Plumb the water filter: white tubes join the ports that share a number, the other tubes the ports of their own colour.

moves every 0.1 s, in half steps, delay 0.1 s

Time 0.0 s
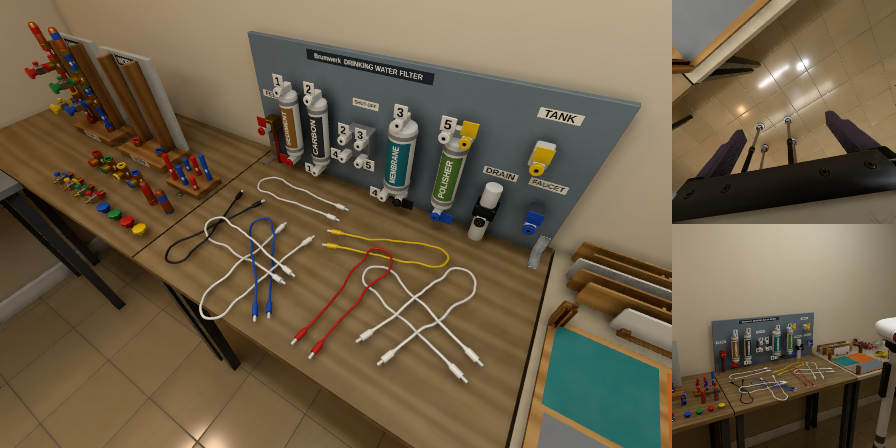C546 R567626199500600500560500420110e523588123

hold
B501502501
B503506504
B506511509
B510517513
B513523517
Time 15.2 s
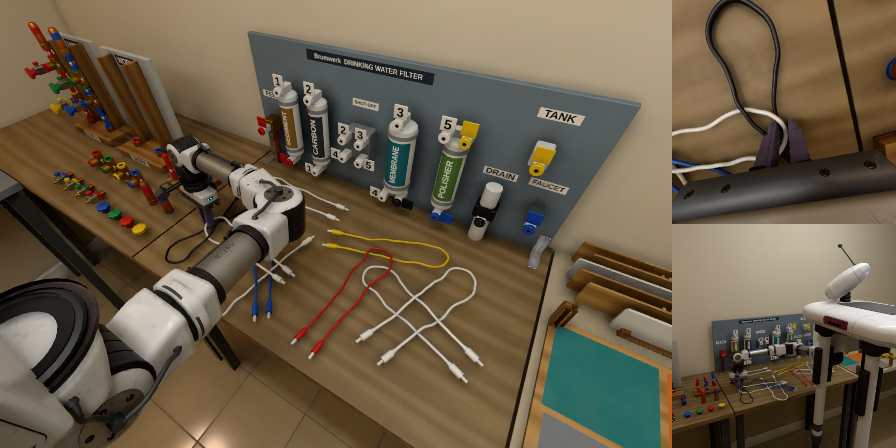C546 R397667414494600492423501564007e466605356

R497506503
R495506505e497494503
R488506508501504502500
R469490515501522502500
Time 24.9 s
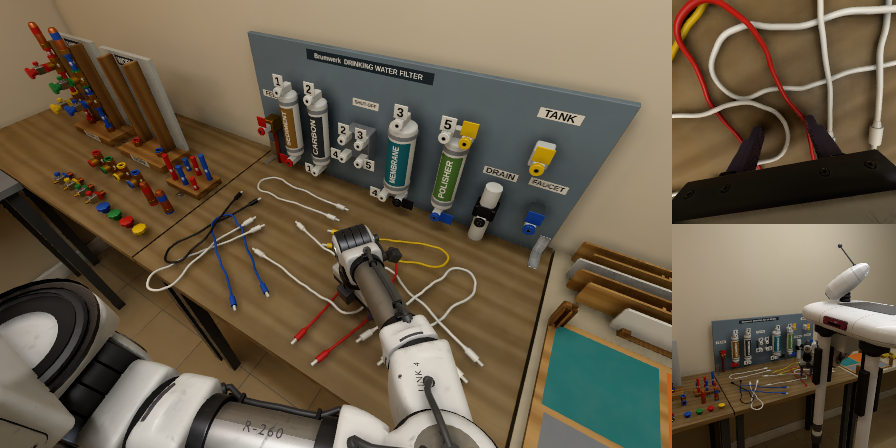C546 R504668344508599506563500422058e513583255

R488480516497500503500
R491442511494500508500e501466510
R494406508494496508500e496444507
R490388515495488505500e495440505
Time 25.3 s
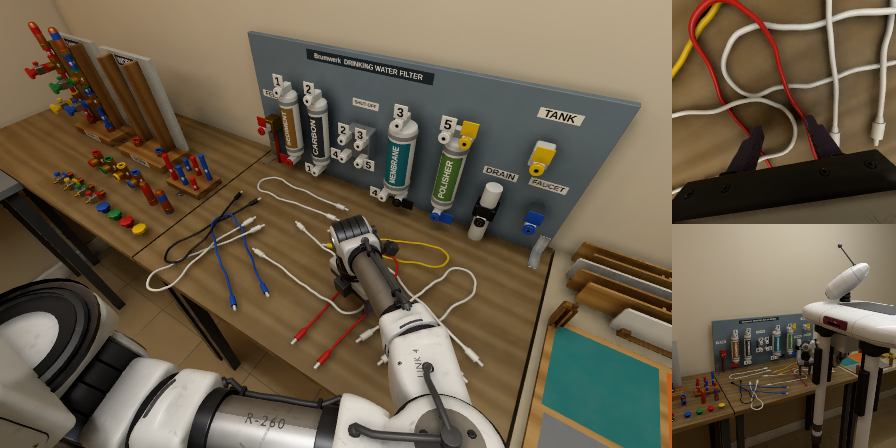C546 R502663347506600504563499422058e513581258

R480406539504474499500e498456521
R467448567513454488500
R454486589522440483500
R448504597525434485500
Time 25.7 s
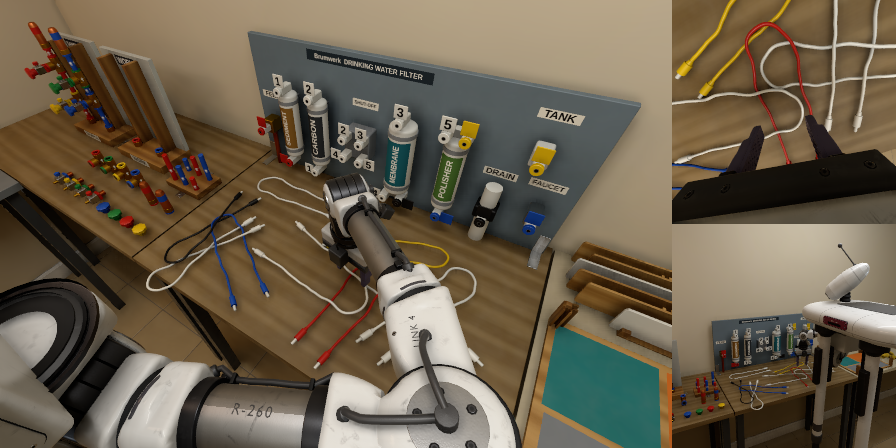C546 R498645354506600507576500434058e513572262

R446508598522432490500e511524555
R444510597519432493500e509526562
R442510597517432495500e505528569
R440510598516432500500e501534572
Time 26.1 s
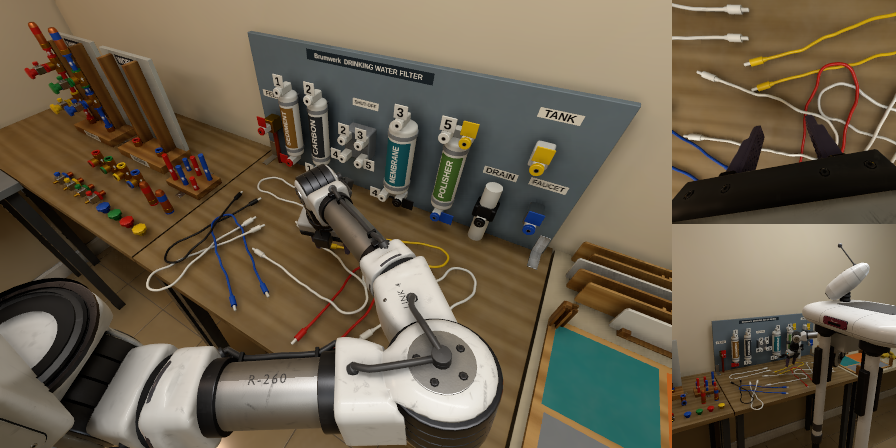C546 R487646373506596526597500476058e515577274

R438508598515432502500e499538573
R437508596515432502500e497542571
R437512594516432504500e493548572
R441518587516434506500e488550570
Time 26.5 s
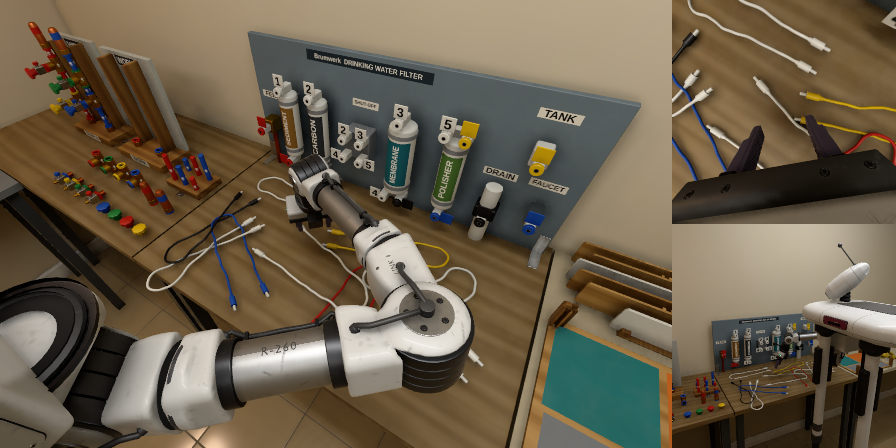C546 R474648393491593535597500523058e515584289

R453524569512444507500
R470528542510456506500
R484522519505472503500
hold
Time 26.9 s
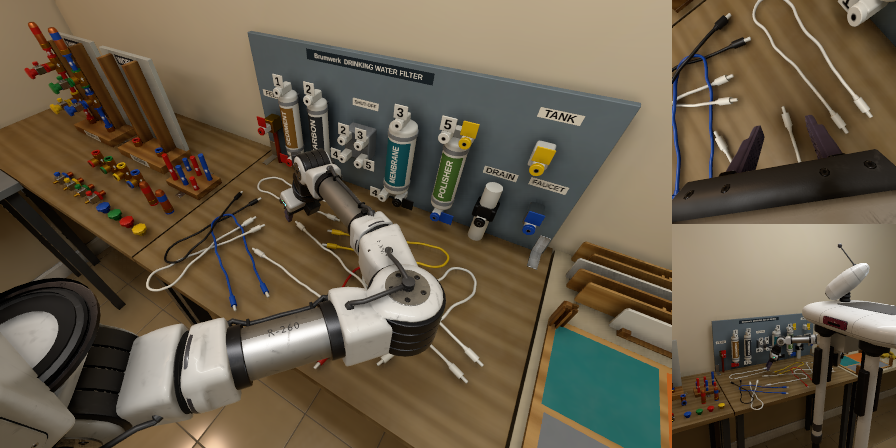C546 R464652407473589536581501559058e513594301

R498504501
hold
hold
hold
